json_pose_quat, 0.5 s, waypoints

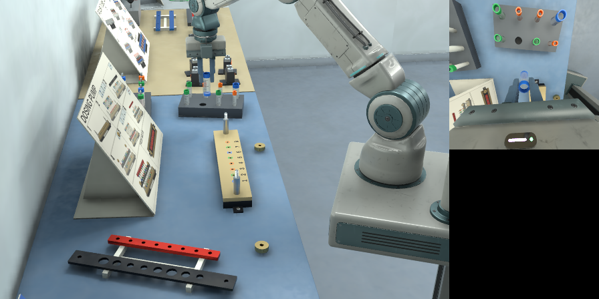R 606 -280 159, 0 -1 -100, -93 -37 0, 20. Base. Camera 64 1327 844, 26 -84 -48, -96 -29 -1
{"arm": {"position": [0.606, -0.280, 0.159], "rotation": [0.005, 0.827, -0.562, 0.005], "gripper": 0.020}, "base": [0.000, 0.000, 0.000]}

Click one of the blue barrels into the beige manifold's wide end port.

{"arm": {"position": [0.512, -0.105, 0.170], "rotation": [0.002, 0.825, -0.565, 0.002], "gripper": 0.000}}
